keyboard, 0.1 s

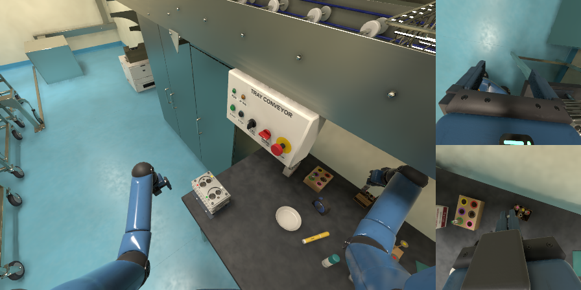R 659 701 439, 21 86 46, 90 0 -43, 7. L -277 812 448, 2 99 15, 81 -11 58, 94. Base. Camera 859, 0 73 68, 100 0 0

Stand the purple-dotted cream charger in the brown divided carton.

R> d10 f3 s8 x7
